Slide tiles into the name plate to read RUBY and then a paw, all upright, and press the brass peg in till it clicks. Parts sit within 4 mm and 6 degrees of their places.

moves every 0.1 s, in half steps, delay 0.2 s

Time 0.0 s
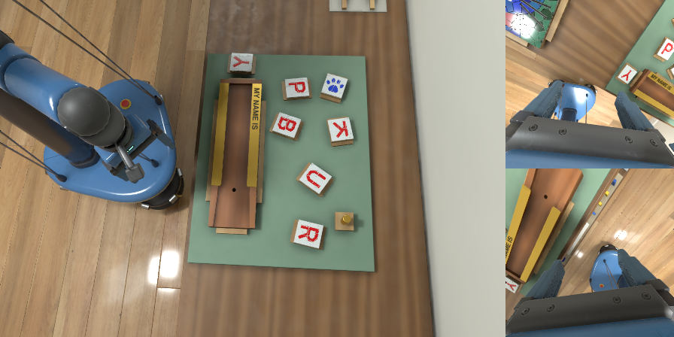C572 R436689314516599499426511434094e364652359 L467669424511599496529493404094e388639445

hold
B503501500
B509505500
B518510500
B525515500
B529517500
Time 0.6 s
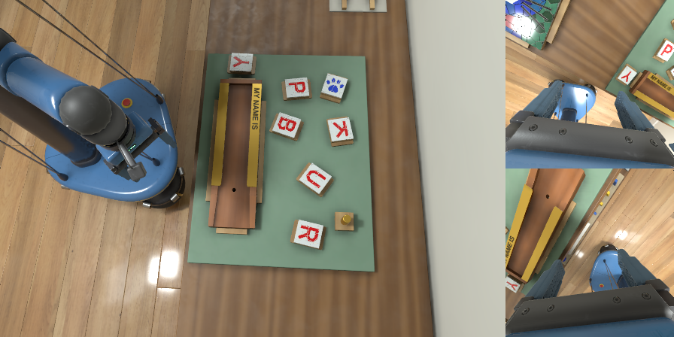C572 R438689315516599499426512434094e365652360 L468668425512599497529494404094e389639447

L506504508 B530517500
B527516500
B521513500
B513508500
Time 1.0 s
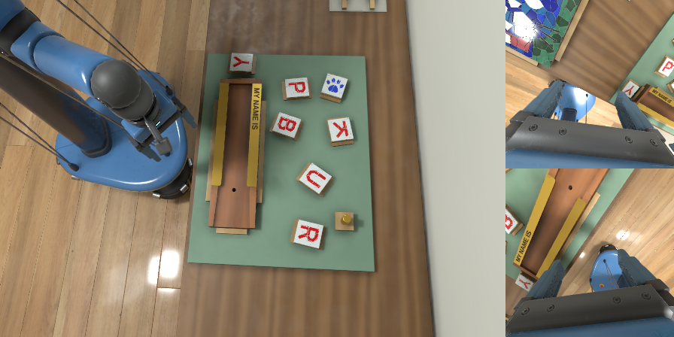C572 R449689327516599499426511434094e375652370 L480669437511599496529493404094e399639457

B505502500
hold
hold
hold
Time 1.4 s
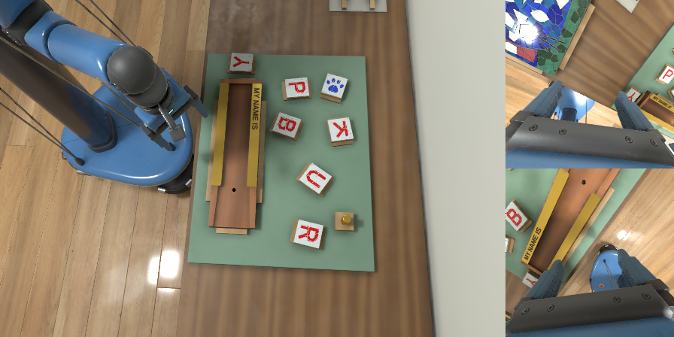C572 R453689331516599499426511434094e380652376 L484669442511599496529493404094e405639462

hold
hold
hold
hold
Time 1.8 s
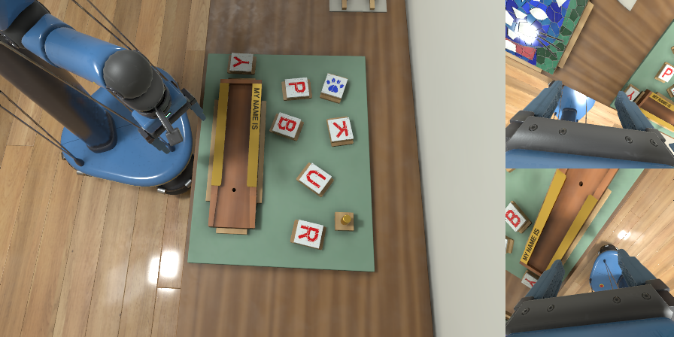C572 R452689330516599499426511434094e380652375 L483669440511599496529493404094e404639462

hold
hold
R508498491500510497476
R521498484504522495500
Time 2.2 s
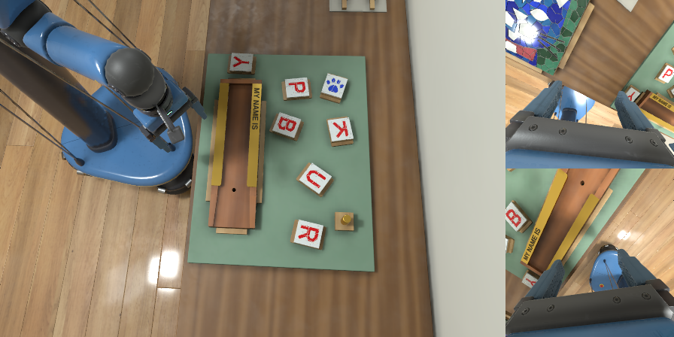C572 R453689331516599499426511434094e380652376 L483669441511599496529493404094e404639462

R535496473505540491500
R548494461507554487500
R555494453509562483500
R556496449513568480500
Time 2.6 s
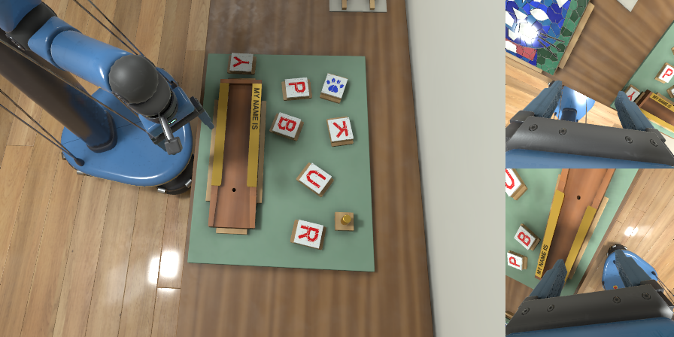C572 R458689326521598498414517453078e383653374 L483669441511599496529493404094e404639462

R558496450515568481500
R560494454517566479500
R561492455517566479500
R563492457520566480500
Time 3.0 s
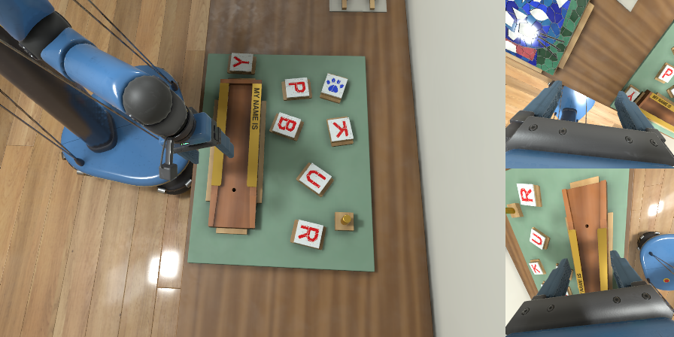C572 R471688315533594494406533503070e391653368 L483669441511599496529493404094e404639462

R563492457523564477500
R564490455524562476500
R566488454527562476500
R567488453529562475500
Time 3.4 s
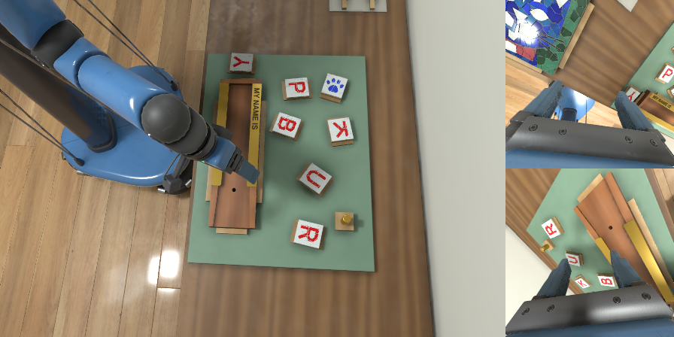C572 R485686305544589490426542553070e398652361 L483669441511599496529493404094e404639462

R568490450530560474500
R566490449532558476500
R565488447534558476500
R561488445535556473500
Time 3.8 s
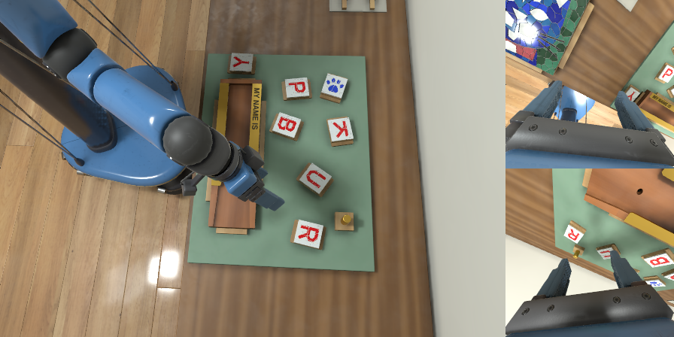C572 R500684294555583487467536587070e407649354 L483669441511599496529493404094e404639462

R557492446535552473500
R549494449534546476500
R536496462527534482500
R523498477516522488500
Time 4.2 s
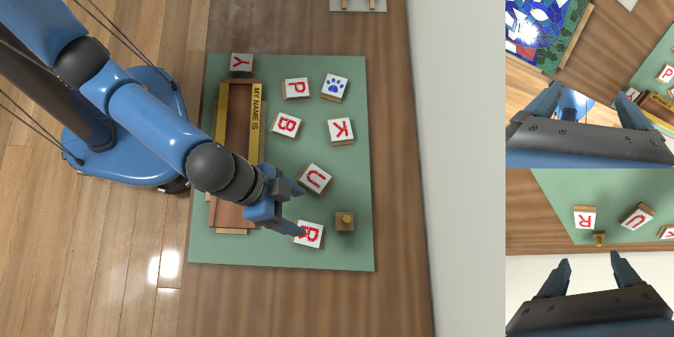C572 R514682282564575483511512599070e416644346 L483669441511599496529493404094e404639462

R510498490506510495500
R502496499502502499500
hold
hold
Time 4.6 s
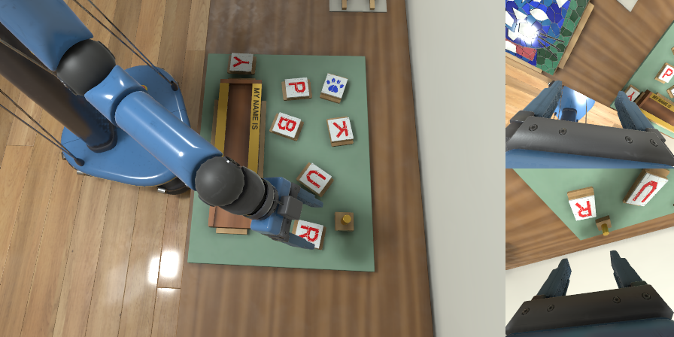C572 R518682277567572482526500597070e420642341 L483669441511599496529493404094e404639462

hold
hold
R500504500 L500504500
R500516500e500516500 L500516500e500516500
R500530500e500534500 L498530501e500534500
